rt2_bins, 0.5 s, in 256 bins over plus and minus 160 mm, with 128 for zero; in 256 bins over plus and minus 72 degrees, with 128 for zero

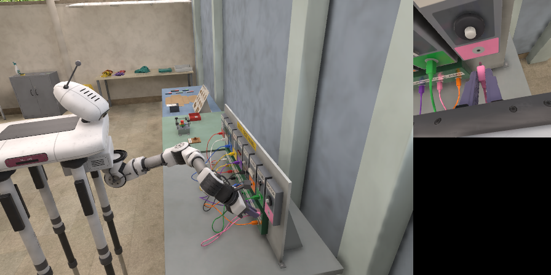R 744 -498 214, 71 -10 -70, -14 -99 0, 13. Base. Camera 375 -1157 879, 26 87 -42, 95 -30 -4

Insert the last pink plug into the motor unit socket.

0 152 126 126 128 128 128 255 128 128 128
